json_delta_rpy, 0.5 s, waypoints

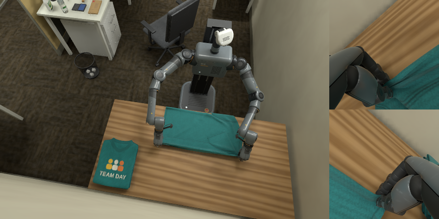R 759 -310 56, 1 0 -100, 100 0 1, 0, tips 16 36 124, 24 50 125, 6 51 125, -13 48 120. L 757 306 53, 0 0 -100, -100 2 0, 1, tips 17 -34 124, 24 -52 125, 6 -52 125, -13 -49 122. Base. Camera 1136 -208 1557, -41 -7 -91, -17 99 0

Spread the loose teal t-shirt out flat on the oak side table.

{"right": {"position": {"x": -0.4, "y": -1.1, "z": 0.0}, "rotation": {"roll": 0.0, "pitch": 0.1, "yaw": 0.0}, "thumb": {"thumb_x": 6.0, "thumb_y": 35.4, "thumb_z": -17.3}, "index": {"index_x": -2.0, "index_y": -21.9, "index_z": -11.0}, "middle": {"middle_x": 0.0, "middle_y": -11.1, "middle_z": -6.1}, "ring": {"ring_x": 0.0, "ring_y": 0.3, "ring_z": 0.0}}, "left": {"position": {"x": 0.2, "y": 0.0, "z": -0.1}, "rotation": {"roll": 0.0, "pitch": 0.1, "yaw": 0.0}, "grip": 0.00, "thumb": {"thumb_x": 5.0, "thumb_y": -35.9, "thumb_z": -16.9}, "index": {"index_x": -2.0, "index_y": 22.4, "index_z": -11.1}, "middle": {"middle_x": 0.0, "middle_y": 11.7, "middle_z": -6.0}, "ring": {"ring_x": 0.5, "ring_y": 0.8, "ring_z": -0.2}}, "base": {"forward": 122.5, "left": 0.1, "turn_left": 0.1}}
